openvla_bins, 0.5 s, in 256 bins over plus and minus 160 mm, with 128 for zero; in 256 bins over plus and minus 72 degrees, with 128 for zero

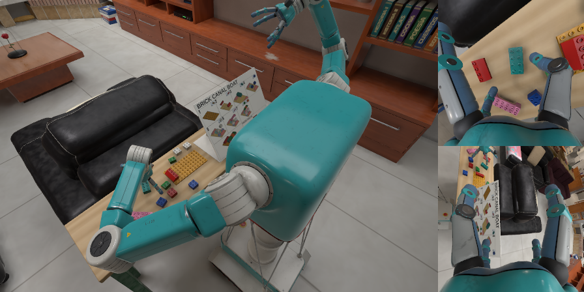R 166 -440 873, -81 53 27, -24 -71 66, 126, tips 0 -73 123, 72 0 123, 0 72 123, -72 0 123. L -315 140 929, -25 49 84, 49 -68 54, 80, tips 0 47 123, 96 0 108, 0 -46 123, -97 0 108. Base. Camera 858, -2 -67 -74

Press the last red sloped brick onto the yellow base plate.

128 128 128 128 128 128 255 128 128 128 128 128 128 128 128 128 128 128 128 101 142 115 140 95 78 162 128 128 128 128 128 128 128 128 128 128 128 128 128 128 128
